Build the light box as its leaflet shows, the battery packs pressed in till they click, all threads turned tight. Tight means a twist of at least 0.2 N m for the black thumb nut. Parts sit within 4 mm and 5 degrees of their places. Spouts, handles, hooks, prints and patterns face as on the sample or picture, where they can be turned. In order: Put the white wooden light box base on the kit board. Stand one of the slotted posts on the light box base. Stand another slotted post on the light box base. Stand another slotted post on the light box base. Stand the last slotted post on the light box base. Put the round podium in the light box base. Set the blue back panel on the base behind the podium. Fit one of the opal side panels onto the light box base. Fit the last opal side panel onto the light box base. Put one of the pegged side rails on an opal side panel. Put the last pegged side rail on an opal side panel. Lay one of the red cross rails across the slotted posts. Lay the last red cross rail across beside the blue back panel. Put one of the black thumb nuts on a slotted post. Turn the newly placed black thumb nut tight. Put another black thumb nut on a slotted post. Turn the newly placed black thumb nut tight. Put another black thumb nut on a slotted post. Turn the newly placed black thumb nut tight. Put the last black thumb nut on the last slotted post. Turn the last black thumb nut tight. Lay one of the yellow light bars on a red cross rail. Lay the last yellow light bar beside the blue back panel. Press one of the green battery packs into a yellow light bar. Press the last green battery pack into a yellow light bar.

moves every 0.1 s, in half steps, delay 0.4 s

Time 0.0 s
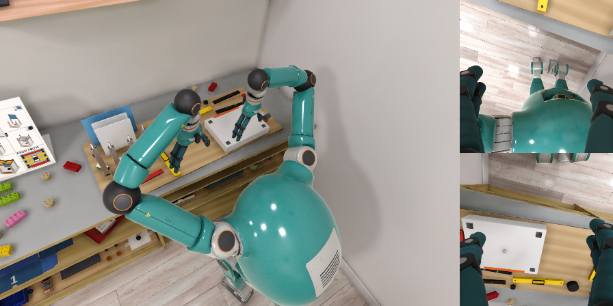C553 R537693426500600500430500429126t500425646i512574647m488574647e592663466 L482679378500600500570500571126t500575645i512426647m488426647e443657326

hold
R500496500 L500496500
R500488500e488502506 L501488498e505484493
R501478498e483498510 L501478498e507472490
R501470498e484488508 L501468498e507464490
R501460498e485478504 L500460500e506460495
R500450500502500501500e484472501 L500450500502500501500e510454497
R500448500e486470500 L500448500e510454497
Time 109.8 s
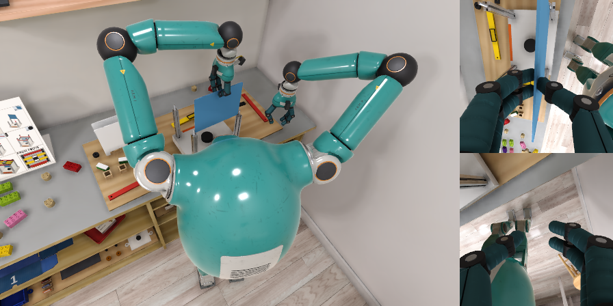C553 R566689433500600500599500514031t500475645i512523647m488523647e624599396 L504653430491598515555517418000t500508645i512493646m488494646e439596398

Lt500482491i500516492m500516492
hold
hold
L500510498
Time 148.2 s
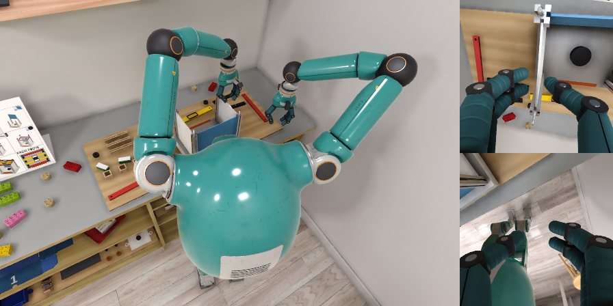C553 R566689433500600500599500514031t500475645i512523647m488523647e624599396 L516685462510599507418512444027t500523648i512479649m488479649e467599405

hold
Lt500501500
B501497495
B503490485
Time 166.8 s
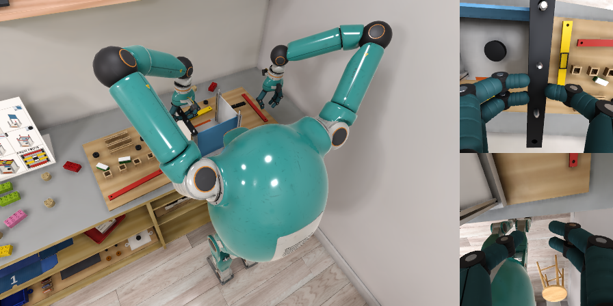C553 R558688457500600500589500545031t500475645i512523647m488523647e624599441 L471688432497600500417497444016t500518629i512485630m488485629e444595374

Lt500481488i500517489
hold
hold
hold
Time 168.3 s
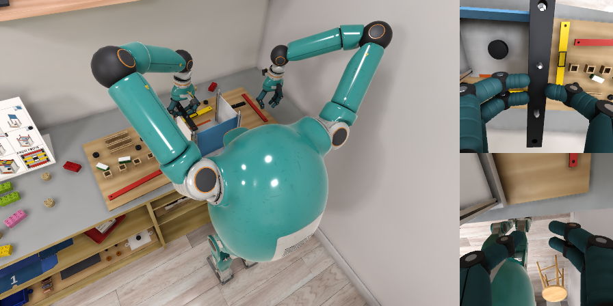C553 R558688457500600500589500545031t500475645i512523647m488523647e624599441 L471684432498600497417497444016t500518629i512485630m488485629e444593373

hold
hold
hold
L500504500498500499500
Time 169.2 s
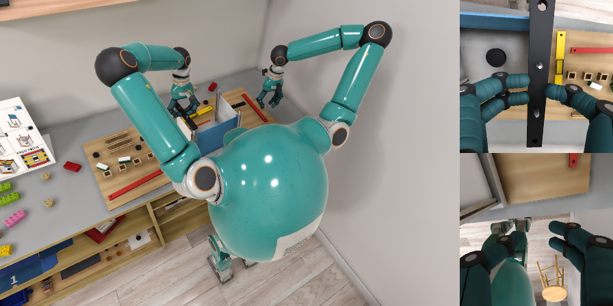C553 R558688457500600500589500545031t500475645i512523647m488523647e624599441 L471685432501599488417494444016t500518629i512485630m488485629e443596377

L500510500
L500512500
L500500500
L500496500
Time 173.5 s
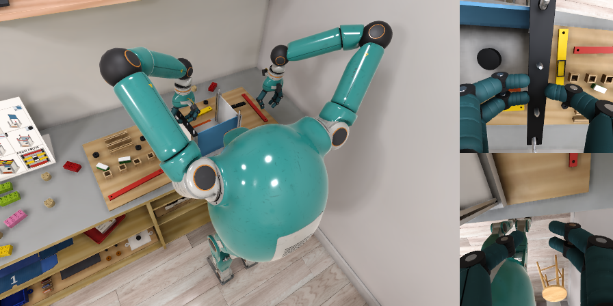C553 R558688457500600500589500545031t500475645i512523647m488523647e624599441 L471694432498599489418492444016t500518629i512485630m488485630e444599381

Li500496500m500495500
Lt500502500i500496501m500496500
hold
L500498500t500502501i500496501m500496501
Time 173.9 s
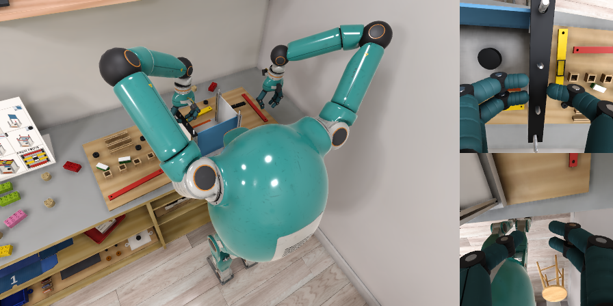C553 R558688457500600500589500545031t500475645i512523647m488523647e624599441 L471694432498599489417492444020t500521629i512483630m488484630e444599380

L500486500t500503500i500496500m500496500
L500472500t500502500i500497500
L500462500m500498500
L500460500
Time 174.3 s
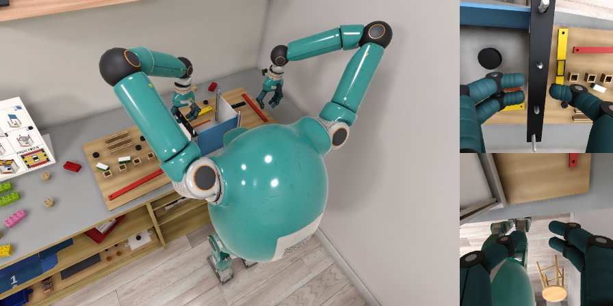C553 R558688457500600500589500545031t500475645i512523647m488523647e624599441 L471694432498599489418492444027t500523629i512479630m488480630e444599380

L500466500
L499476502
L499488502
hold
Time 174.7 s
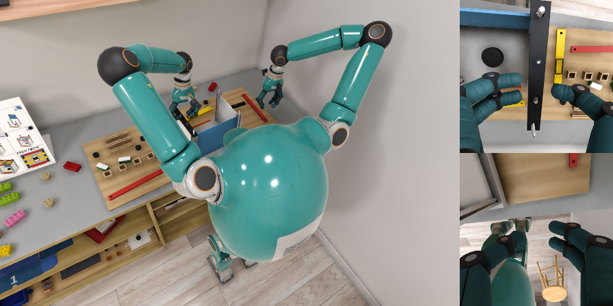C553 R558688457500600500589500545031t500475645i512523647m488523647e624599441 L471688432498599489417492444032t500525629i512476631m488476630e444597378

hold
hold
B500500495
B500500485
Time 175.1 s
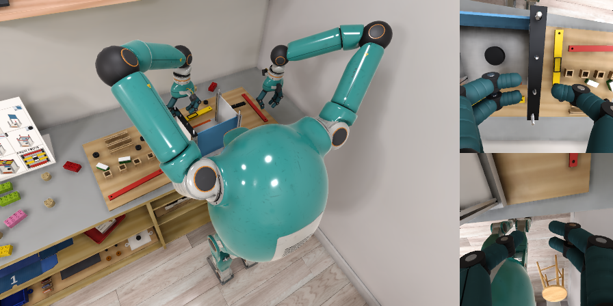C553 R558688457500600500589500545031t500475645i512523647m488523647e624599441 L471683432498599489417492444033t500526629i512476631m488476631e445595376

B500500473
B500500463
B500500453
B500501444
B500501437
B500501431
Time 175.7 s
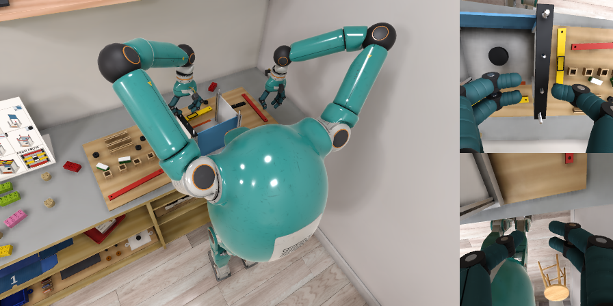C553 R562688456500600500591500542031t500475645i512523647m488523647e628599437 L474683435498599489415492447033t500526629i512476631m488476631e445595380

B500500426
B500500422
B500500419
B499501419
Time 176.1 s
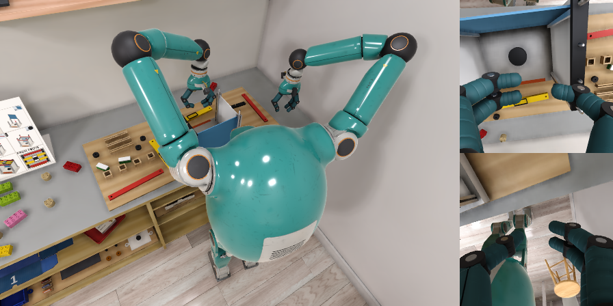C553 R576688452500600500596500527031t500475645i512523647m488523647e638599423 L486683445496599489408492462033t500526629i512476631m488476631e449595396

B499501421
L500498498 B500500424
B500500428
B500501433
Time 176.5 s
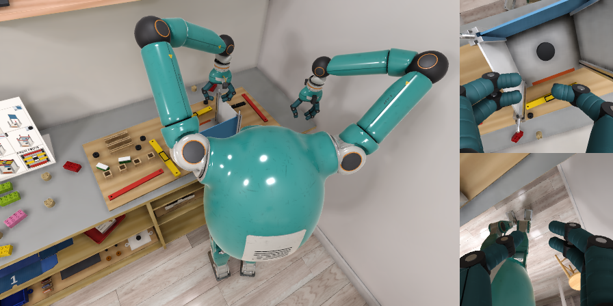C553 R596688442500600500600500504031t500475645i512523647m488523647e650599399 L507683456494599490402492484033t500526629i512476631m488476631e459595416

B500501440
B500500449
B500500458
B500500468
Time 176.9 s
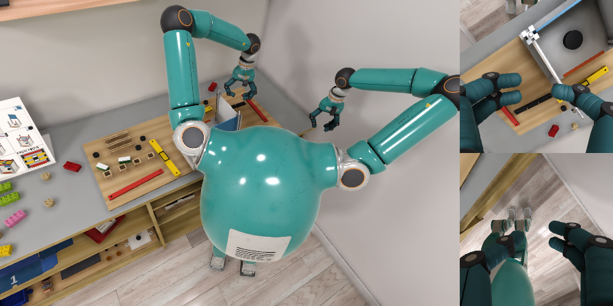C553 R613688427500600500598500481031t500475645i512523647m488523647e655599373 L529683461492599492401492507033t500526629i512476631m488476631e474595433

B500500478
B500500490
hold
hold
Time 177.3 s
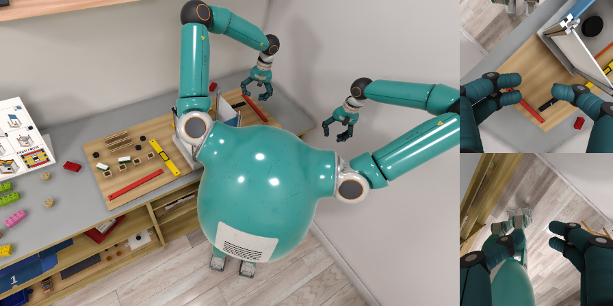C553 R622688415500600500594500466031t500475645i512523647m488523647e656599355 L545683462490599493403492522033t500526629i512476631m488476631e486595443

hold
hold
E504500
E523500
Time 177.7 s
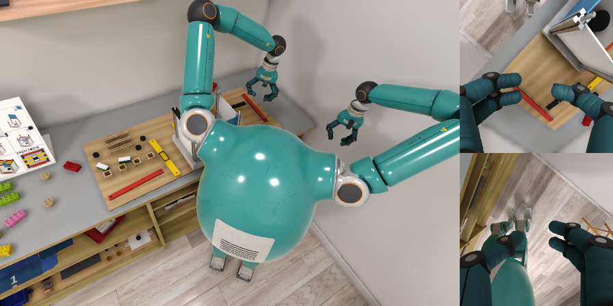C553 R624688412500600500593500462031t500475645i512523647m488523647e655599351 L549683462490599494404492526033t500526629i512476631m488476631e489595445

E554500
E588500
E614500
E624500
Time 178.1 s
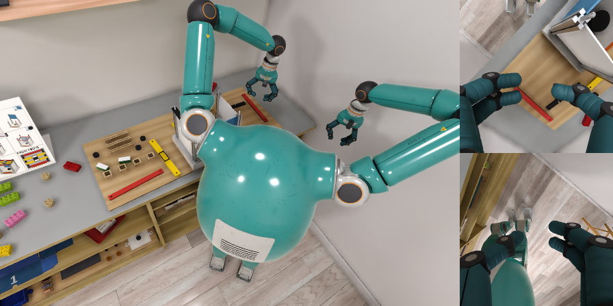C553 R624688412500600500593500462031t500475645i512523647m488523647e655599351 L549683462490599494404492526033t500526629i512476631m488476631e489595445

E617500
E593500
E558500
hold
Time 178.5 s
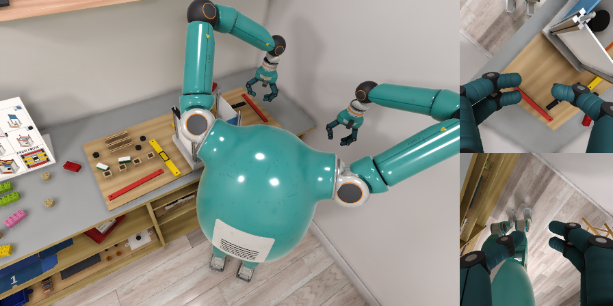C553 R624688412500600500593500462031t500475645i512523647m488523647e655599351 L549683462490599494404492526033t500526629i512476631m488476631e489595445

hold
hold
hold
hold
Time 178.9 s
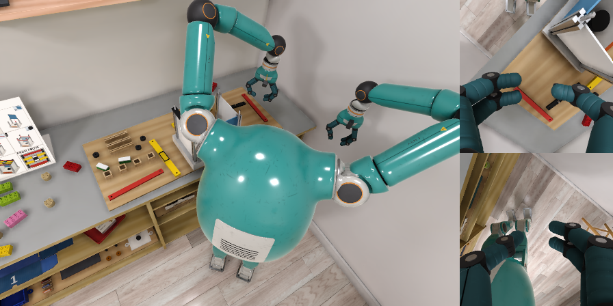C553 R624688412500600500593500462031t500475645i512523647m488523647e655599351 L549683462490599494404492526033t500526629i512476631m488476631e489595445

hold
L489500521501506498500
L478506545502514496500
L466528568500524496500
L461552583500532496500
L457570590501538494500
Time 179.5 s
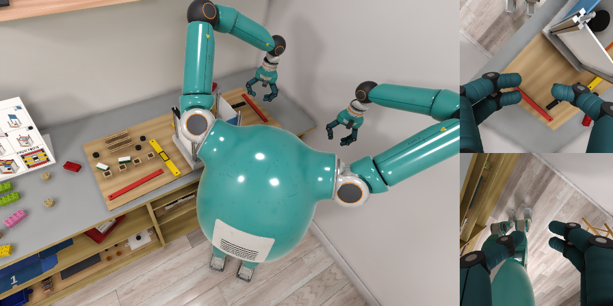C553 R624688412500600500593500462031t500475645i512523647m488523647e655599351 L549683462490599494404492526033t500526629i512476631m488476631e489595445

L457578590501538494500
L456584588501538494500
L458586584503538495500
L462588581503536495500
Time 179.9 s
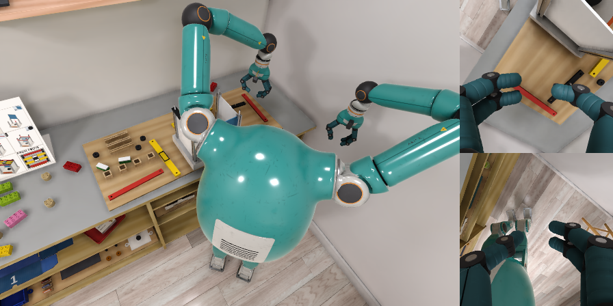C553 R624688412500600500593500462031t500475645i512523647m488523647e655599351 L542689475492600495409495541033t500526629i512476631m488476631e484602451

L463592578503536495500
L466594573504536496500
L470592565504532496500
L477582551504528496500
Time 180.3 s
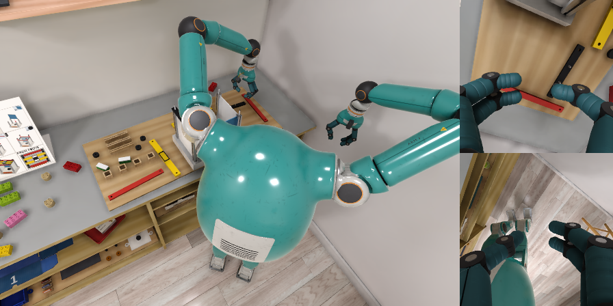C553 R624688412500600500593500462031t500475645i512523647m488523647e655599351 L533706494496600497424499565033t500526629i512476631m488476631e479616459

L485570535504522497500
L492550521503514499500
L497534510501506498500
L499518502
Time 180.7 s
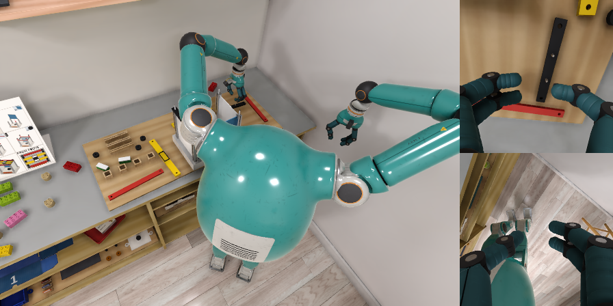C553 R624688412500600500593500462031t500475645i512523647m488523647e655599351 L526726510499600499443500582033t500526629i512476631m488476631e479633465

hold
hold
hold
hold
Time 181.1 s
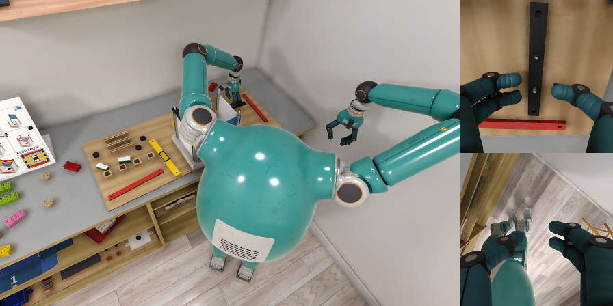C553 R624688412500600500593500462031t500475645i512523647m488523647e655599351 L524738515500600500452500588033t500526629i512476631m488476631e480643466

hold
hold
L499500497
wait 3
L503518504
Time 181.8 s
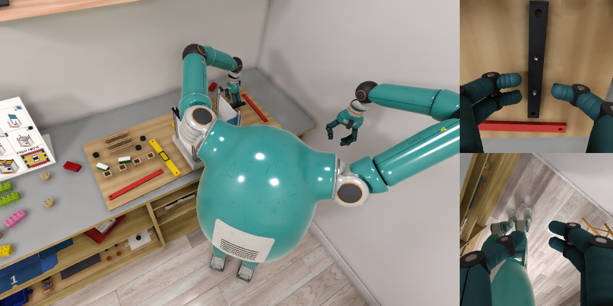C553 R624688412500600500593500462031t500475645i512523647m488523647e655599351 L524738515500600500452500588033t500526629i512476631m488476631e480643466

L506536505499500502500
L505544503
L504536502
L502530501
L500526500
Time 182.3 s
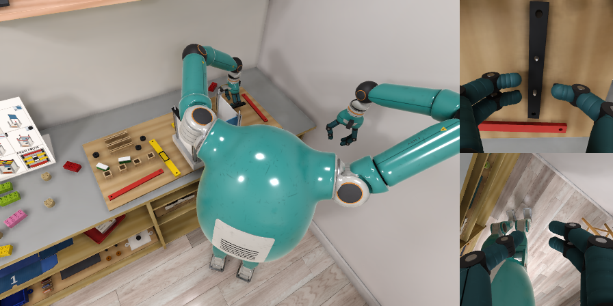C553 R624688412500600500593500462031t500475645i512523647m488523647e655599351 L524739515500600501452500588033t500526629i512476631m488476631e481644466

L500516500
hold
hold
Lt500495501i500504501m500504501
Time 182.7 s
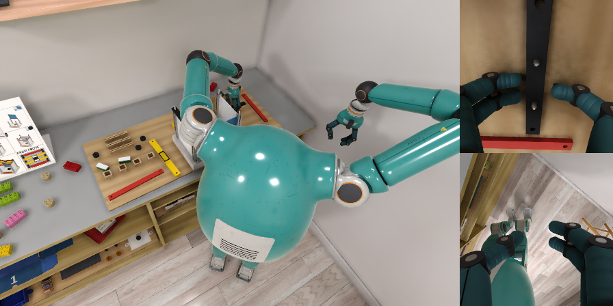C553 R624688412500600500593500462031t500475645i512523647m488523647e655599351 L524747516500600500452500588033t500526629i512476631m488476631e484650467

hold
L500502500t500495500i500505500m500504500
Lt500497500i500505500m500505500
Lt500498500i500505500m500505500
Lt500498500i500505500
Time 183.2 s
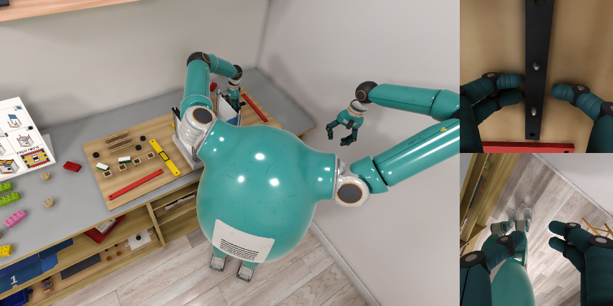C553 R624688412500600500593500462031t500475645i512523647m488523647e655599351 L524749516500600500452500588031t500525629i512476630m488476630e484651467

L501500498t500497500i500505500m500505500
Lt500498499i500502499m500502499
L500502500t500490494i500508496m500508496
Lt500483488i500514491m500514491
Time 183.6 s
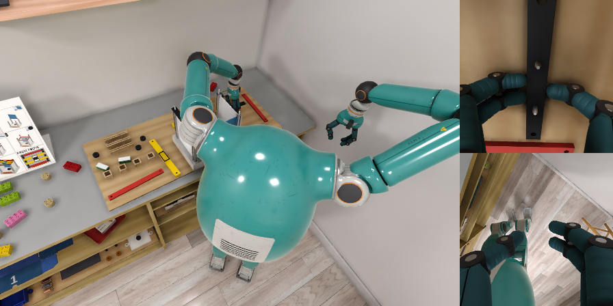C553 R624688412500600500593500462031t500475645i512523647m488523647e655599351 L524749516500600500452500588021t500520629i512482630m488482630e484651467

Lt500481487i500516491m500516491
Lt500480488i500517491m500517491
L500502500
hold
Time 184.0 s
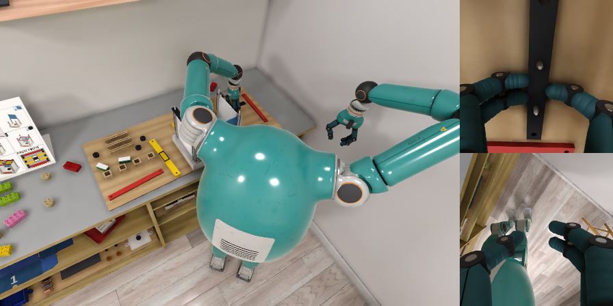C553 R624688412500600500593500462031t500475645i512523647m488523647e655599351 L524749516500600500452500588018t500519629i512484630m488484630e484651467

hold
L501504498
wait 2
R500494500 L500492500
L500482500
L500460500
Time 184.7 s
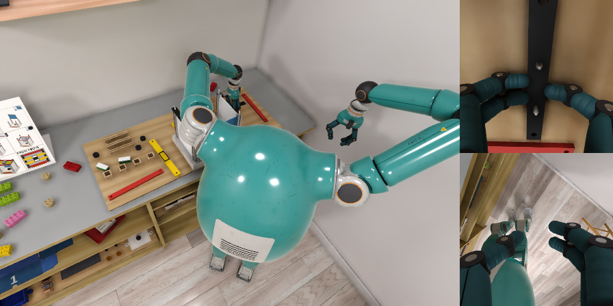C553 R624688412500600500593500462031t500475645i512523647m488523647e655599351 L524749516500600500452500588016t500518629i512484630m488484630e484651467

L500438500
L499410497500504500500
L498390490500510500500
L498380481500520500500
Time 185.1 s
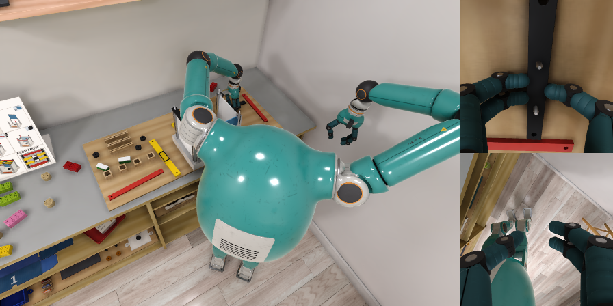C553 R624688412500600500593500462031t500475645i512523647m488523647e655599351 L525747516500600500452500588016t500518629i512484630m488484630e484650467

L496380471497528501500
L494382459497538501500
L494386445500546500500
L490394430500554500500e450434462
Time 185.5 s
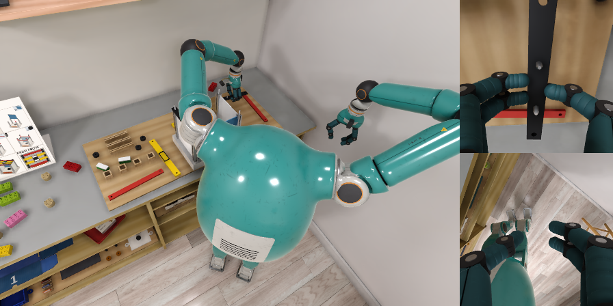C553 R624688412500600500593500462031t500475645i512523647m488523647e655599351 L524726514500600501457499590016t500518629i512484630m488484630e479638466

L488406420497560501500
L488424416497564501500
L487440413498566499500
L488456411498566499500
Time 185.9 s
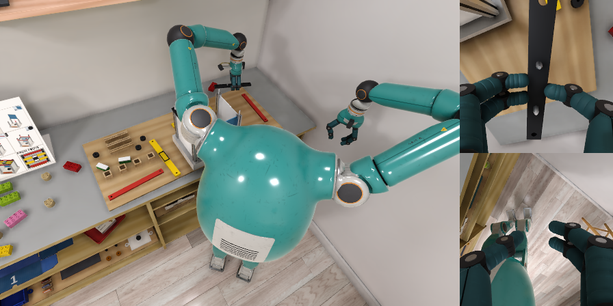C553 R624688412500600500593500462031t500475645i512523647m488523647e655599351 L523701504500600501486499599016t500518629i512485630m488484630e469623460

L488468411497564501500
L490480417497562501500
L491490424498560499500e468492475
L490498439498552499500
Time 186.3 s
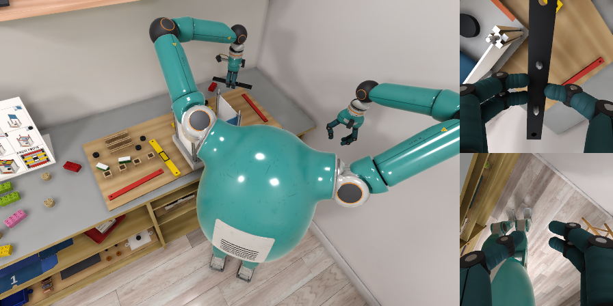C553 R624688412500600500593500462031t500475645i512523647m488523647e655599351 L521687488500600501527499596016t500518629i512485630m488484630e458614451

L494504454499540502500
L496508471499528502500
L497510483498518499500
hold
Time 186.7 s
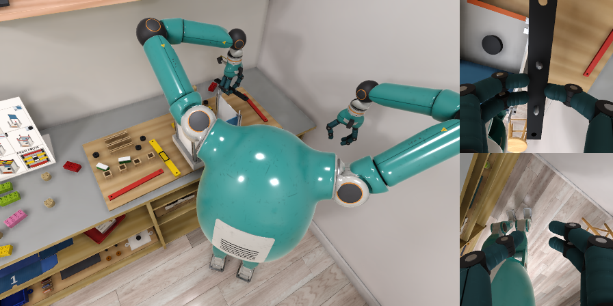C553 R624688412500600500593500462031t500475645i512523647m488523647e655599351 L518682469500600501571499570016t500518629i512485630m488484630e449612445

hold
hold
hold
hold
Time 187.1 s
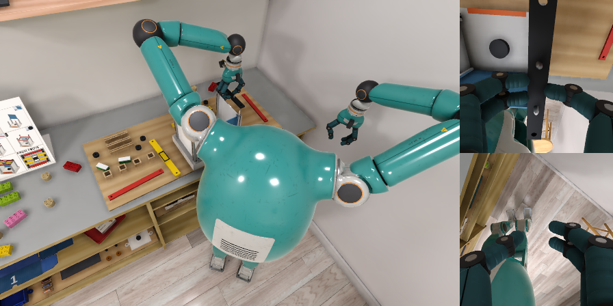C553 R624688412500600500593500462031t500475645i512523647m488523647e655599351 L517684463500600500583500556016t500518629i512485630m488484630e447612443

L501500503
hold
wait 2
L500502500
L499506497503500499500
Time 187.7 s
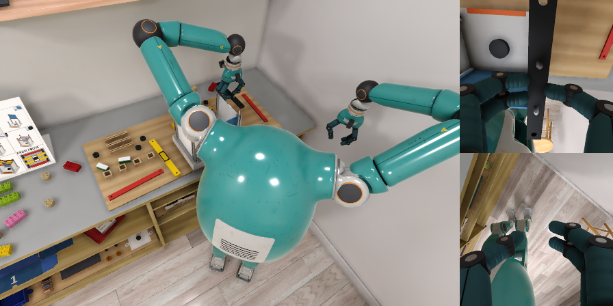C553 R624688412500600500593500462031t500475645i512523647m488523647e655599351 L517684464500600500583500556016t500518629i512485630m488484630e446612444

L498510495
L498510495503500499500
L498510495504500497500
L497510496
L497510496
L498512499
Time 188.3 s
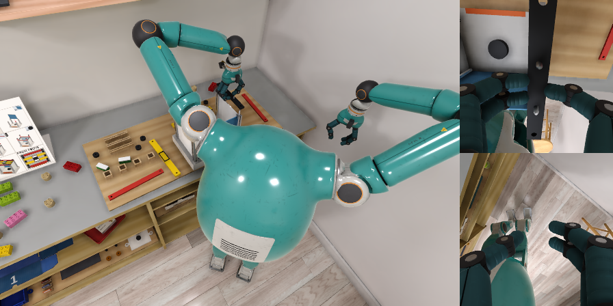C553 R624688412500600500593500462031t500475645i512523647m488523647e655599351 L517685463500600501583499556016t500518629i512485630m488484630e446613443

L500512500
L500512500
L500512500
L500512500
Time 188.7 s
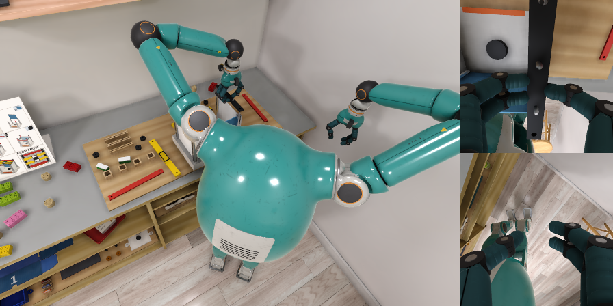C553 R624688412500600500593500462031t500475645i512523647m488523647e655599351 L517687462501600503583497556016t500518629i512485630m488484630e445614443

L500510500
L500510500
L500512500
L499512497
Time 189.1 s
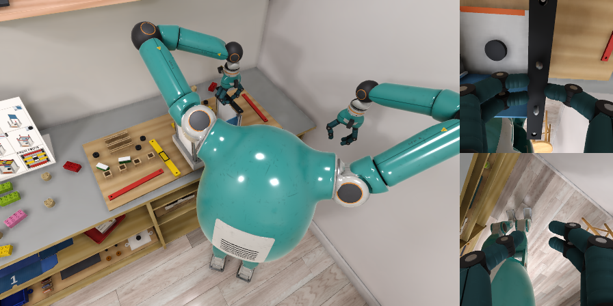C553 R624688412500600500593500462031t500475645i512523647m488523647e655599351 L516690462501600503583497556016t500518629i512485630m488484630e445615444

L499512497i500518489
L500512500
L500510500
L500508500
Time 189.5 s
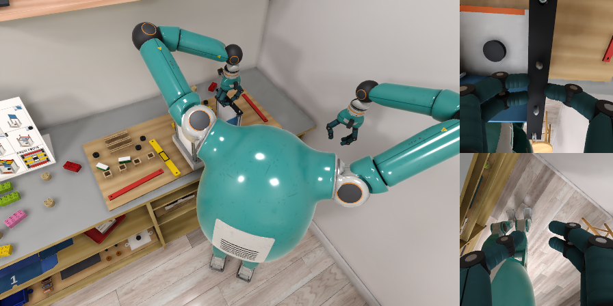C553 R624688412500600500593500462031t500475645i512523647m488523647e655599351 L517692462501600503583497556016t500518629i512485630m488484630e445615444

hold
hold
Lt500483490i500516491m500515492
Lt500493496i500507497m500507497
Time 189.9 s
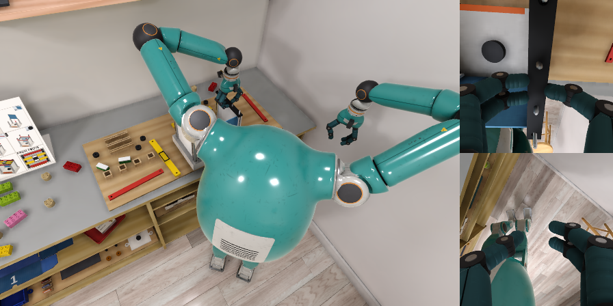C553 R624688412500600500593500462031t500475645i512523647m488523647e655599351 L516695462501600503583497556016t500518629i512485630m488484630e446616445

L500500500t500501500i500500501m500500501
Lt500502500i500498500m500498500
Lt500503500i500497500m500497500
L500500500t500503500i500496500m500496500
Lt500504500i500495500m500495500
Lt500502500
